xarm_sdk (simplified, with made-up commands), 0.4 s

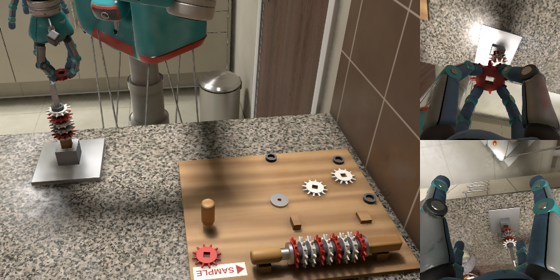R 350 60 1178, 0 0 -100, 0 100 0, 126, tips 0 -73 123, 72 0 123, 0 72 123, -72 0 123. L 443 319 1154, -1 0 -100, 93 38 -1, 34, tips 0 23 123, 24 0 123, 0 -24 123, -24 0 123. Base. Camera 800 1115 1568, -57 -57 -59, -70 71 0
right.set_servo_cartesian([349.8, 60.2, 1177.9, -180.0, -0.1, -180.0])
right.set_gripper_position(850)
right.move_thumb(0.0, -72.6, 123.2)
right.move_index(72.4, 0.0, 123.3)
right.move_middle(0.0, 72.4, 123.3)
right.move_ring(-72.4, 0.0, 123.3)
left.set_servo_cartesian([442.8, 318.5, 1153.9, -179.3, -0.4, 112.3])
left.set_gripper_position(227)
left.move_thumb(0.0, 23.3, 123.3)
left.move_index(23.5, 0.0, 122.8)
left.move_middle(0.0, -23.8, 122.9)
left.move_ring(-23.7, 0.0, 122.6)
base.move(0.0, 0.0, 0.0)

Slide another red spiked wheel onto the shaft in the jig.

right.set_servo_cartesian([349.4, 60.3, 1178.1, -180.0, -0.1, -180.0])
left.set_servo_cartesian([450.5, 276.6, 1144.5, -179.2, 0.0, 111.0])
left.set_gripper_position(127)
left.move_thumb(0.0, 7.9, 116.5)
left.move_index(3.5, 1.0, 113.8)
left.move_middle(0.0, -3.5, 113.3)
left.move_ring(-3.7, 1.0, 113.7)
base.move(0.1, 0.1, 0.0)
